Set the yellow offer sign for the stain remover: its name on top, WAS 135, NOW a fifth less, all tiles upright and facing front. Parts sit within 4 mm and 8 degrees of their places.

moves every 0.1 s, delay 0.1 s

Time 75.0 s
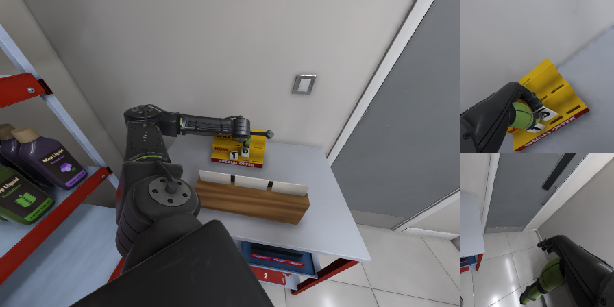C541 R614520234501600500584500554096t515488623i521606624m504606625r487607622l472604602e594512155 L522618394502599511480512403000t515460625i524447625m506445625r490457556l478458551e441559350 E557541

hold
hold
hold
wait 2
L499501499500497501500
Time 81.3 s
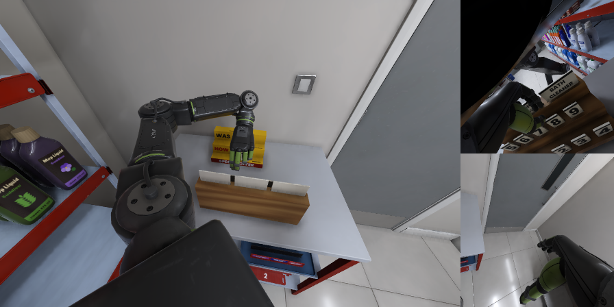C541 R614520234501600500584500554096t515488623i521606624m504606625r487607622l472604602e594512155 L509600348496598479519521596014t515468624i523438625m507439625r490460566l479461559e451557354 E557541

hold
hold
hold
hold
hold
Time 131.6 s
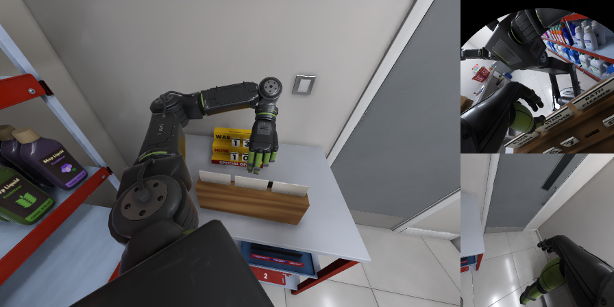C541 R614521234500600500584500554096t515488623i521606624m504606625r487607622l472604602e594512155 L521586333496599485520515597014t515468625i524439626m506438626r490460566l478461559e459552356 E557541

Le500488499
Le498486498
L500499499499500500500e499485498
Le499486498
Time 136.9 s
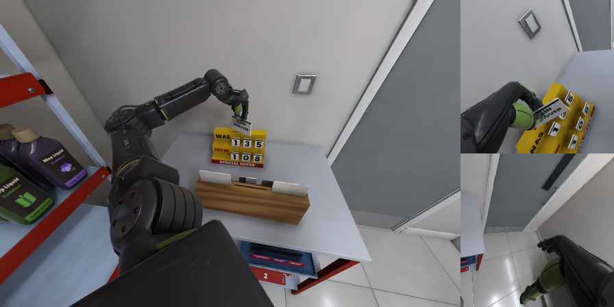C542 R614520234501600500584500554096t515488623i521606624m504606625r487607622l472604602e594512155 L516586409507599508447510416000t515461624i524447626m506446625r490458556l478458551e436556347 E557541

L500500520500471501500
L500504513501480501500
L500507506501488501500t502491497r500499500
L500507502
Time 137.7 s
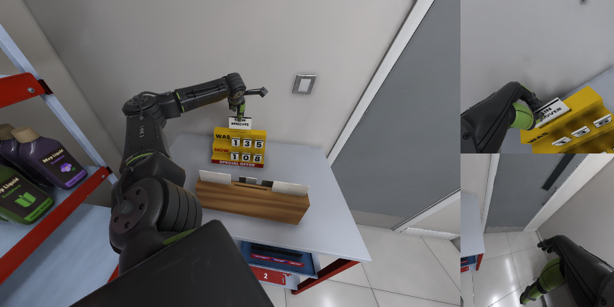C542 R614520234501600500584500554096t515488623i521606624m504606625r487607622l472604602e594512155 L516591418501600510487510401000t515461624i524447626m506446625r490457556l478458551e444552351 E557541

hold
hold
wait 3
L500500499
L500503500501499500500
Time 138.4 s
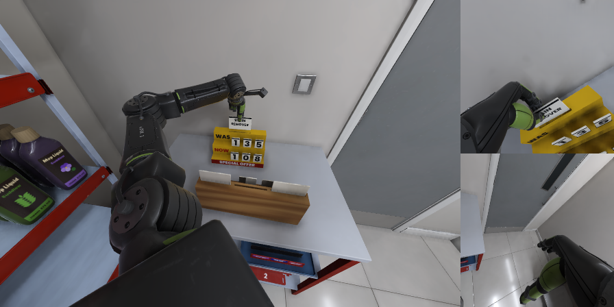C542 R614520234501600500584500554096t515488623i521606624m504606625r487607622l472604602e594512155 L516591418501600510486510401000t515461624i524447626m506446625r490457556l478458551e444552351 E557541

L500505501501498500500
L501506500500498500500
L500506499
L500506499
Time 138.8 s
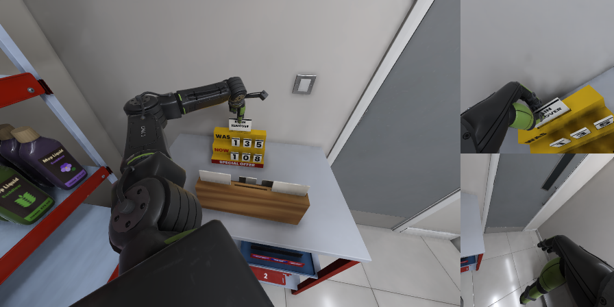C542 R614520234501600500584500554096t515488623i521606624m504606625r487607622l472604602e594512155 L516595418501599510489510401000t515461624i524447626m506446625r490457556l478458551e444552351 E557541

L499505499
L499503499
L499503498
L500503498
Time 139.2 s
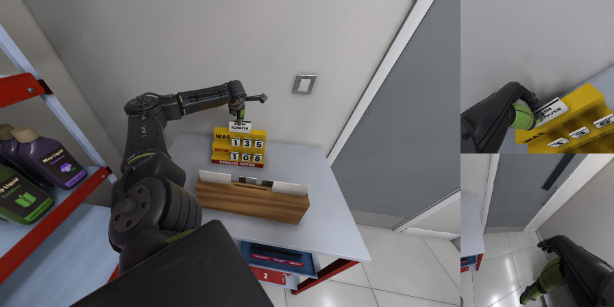C542 R614520234501600500584500554096t515488623i521606624m504606625r487607622l472604602e594512155 L516597419501599510489510401000t515461624i524447626m506446625r490457556l478458551e444553351 E557541

L500502498
hold
hold
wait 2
L500502499
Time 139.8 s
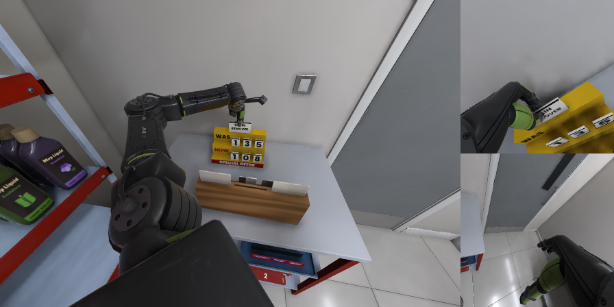C542 R614520234501600500584500554096t515488623i521606624m504606625r487607622l472604602e594512155 L516598418501599510489510401000t515461624i524447626m506446625r490457556l478458551e444553351 E557541

L500505499t502493498i499504498m500502499
L500505499t501498500i500501500m500501500
L500502498t500501500i500499500m500499500
L500500498t500503500i500497500m500497500
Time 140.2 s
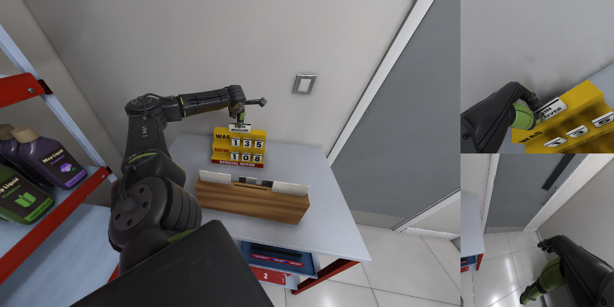C542 R614520234501600500584500554096t515488623i521606624m504606625r487607622l472604602e594512155 L516601419501599510489510401001t515462625i525446626m507445625r490457556l478458551e444553351 E557541

Lt500505500i500495500m500495500
L499499499t500506500i499492500m500494500r500502503l500502504
Lt500504500i499495500m500496500r500502506l500501503
Lt500501500r500502506l501502506
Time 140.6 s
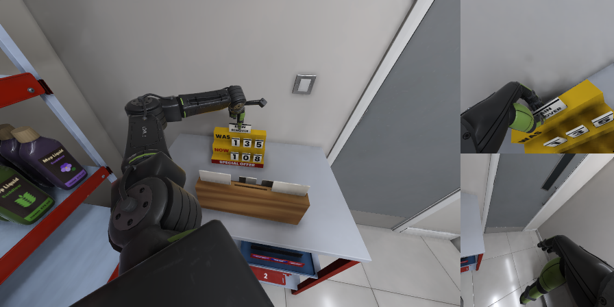C542 R614520234501600500584500554096t515488623i521606624m504606625r487607622l472604602e594512155 L516601419501599510489510401013t515467625i524440626m507439625r490458558l478460553e444553351 E557541

Lr500500502l501500503
L500495498r500500502l500500503
L500489498r500500502l500500502
L500477498t500511500i500489500m500489500
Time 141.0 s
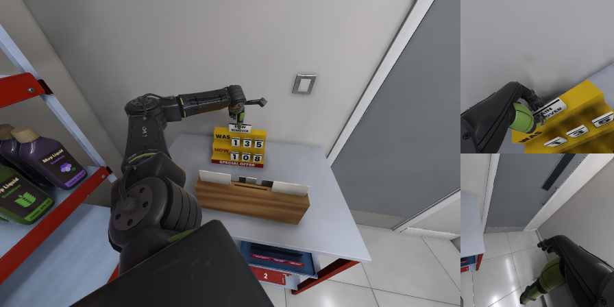C542 R614520234501600500584500554096t515488623i521606624m504606625r487607622l472604602e594512155 L516599418501599510489510401014t515468625i523439626m507439625r490459563l478460558e444553351 E557541

L499462498r500500502
L498452495r500500502l500500501e503491500
L497450490e501489499
L496457484
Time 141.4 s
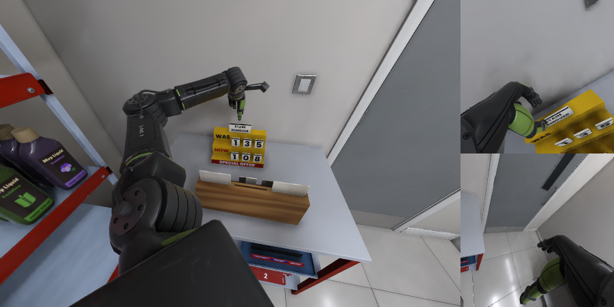C542 R614520234501600500584500554096t515488623i521606624m504606625r487607622l472604602e594512155 L515583417501599510489510401035t515478625i523428626m507428625r490459565l478460559e444551351 E557541

L495470480
L494483480
L495493483
L497499488
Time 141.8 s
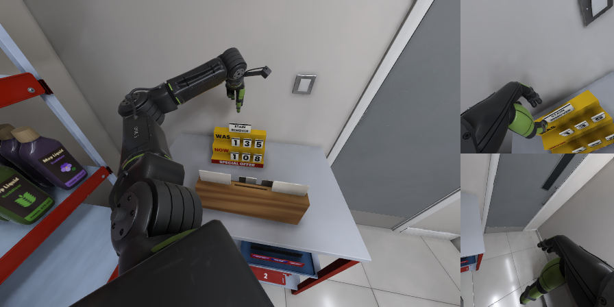C541 R614520234501600500584500554096t515488623i521606624m504606625r487607622l472604602e594512155 L513572409501599510489510401036t515478625i523428626m507428625r490459566l478460559e442551350 E557541

L498501493
hold
L500500498
hold
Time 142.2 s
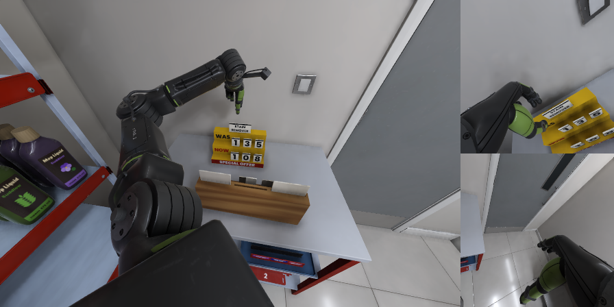C542 R614520234501600500584500554096t515488623i521606624m504606625r487607622l472604602e594512155 L513573408501599510489510401036t515478625i523428626m507428625r490459566l478460559e441551350 E557541

hold
hold
hold
hold
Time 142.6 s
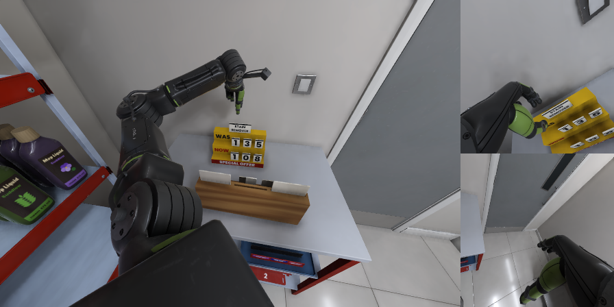C541 R614520234501600500584500554096t515488623i521606624m504606625r487607622l472604602e594512155 L513573408501599510489510401036t515478625i523428626m507428625r490459566l478460559e441551350 E557541

hold
hold
hold
hold
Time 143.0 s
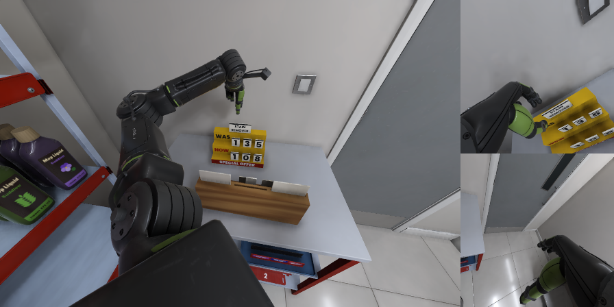C541 R614520234501600500584500554096t515488623i521606624m504606625r487607622l472604602e594512155 L513573408501599510489510401036t515478625i523428626m507428625r490459566l478460559e441551350 E557541

done
